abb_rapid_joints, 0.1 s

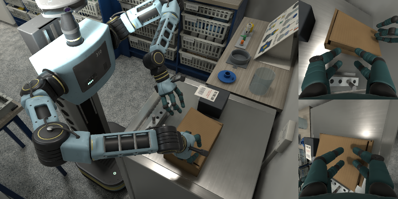R joints 106 32 -110 76 -57 52 -60, 609 -71 124, 23 50 -83, 12 -86 -49, 19, tips 19 -18 131, 19 18 131, -19 19 132, -19 -18 131. L joints 123 39 -119 129 -118 55 28, 481 57 133, 62 -23 -75, 13 -91 39, 30, tips 18 23 131, 19 -24 131, -19 -23 131, -19 23 131. Torso joints 646. Base. Camera 701 -459 855, -37 53 -76, 85 52 -5
T_ROB_R: MoveAbsJ [106.1,32.1,-110.4,76.3,-56.8,52.4,-59.8], vmax, fine, tool0;
T_ROB_R: g_MoveTo 19.3;
T_ROB_R: Set_thumb [18.8,-17.6,131.0];
T_ROB_R: Set_index [18.6,17.9,131.0];
T_ROB_R: Set_middle [-18.6,18.6,131.6];
T_ROB_R: Set_ring [-18.6,-17.7,130.9];
T_ROB_L: MoveAbsJ [123.0,38.8,-118.6,129.3,-117.9,55.4,27.8], vmax, fine, tool0;
T_ROB_L: g_MoveTo 30.3;
T_ROB_L: Set_thumb [18.3,22.6,131.1];
T_ROB_L: Set_index [18.6,-24.0,131.2];
T_ROB_L: Set_middle [-18.6,-23.0,131.2];
T_ROB_L: Set_ring [-18.6,22.9,131.1];
Set_torso [645.8];
Set_base [0.0,0.0,0.0];

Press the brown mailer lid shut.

T_ROB_R: MoveAbsJ [106.5,33.6,-112.4,80.5,-59.2,48.7,-56.3], vmax, fine, tool0;
T_ROB_R: g_MoveTo 19.2;
T_ROB_R: Set_index [18.6,17.6,131.0];
T_ROB_R: Set_middle [-18.6,30.0,134.0];
T_ROB_R: Set_ring [-18.6,-16.9,130.5];
T_ROB_L: MoveAbsJ [121.9,51.5,-117.7,131.1,-122.4,56.2,48.2], vmax, fine, tool0;
T_ROB_L: g_MoveTo 29.7;
T_ROB_L: Set_thumb [18.2,22.7,131.1];
T_ROB_L: Set_index [18.6,-22.9,131.2];
T_ROB_L: Set_middle [-18.6,-23.6,131.1];
T_ROB_L: Set_ring [-18.6,23.5,131.0];
Set_base [0.1,-0.1,0.0];
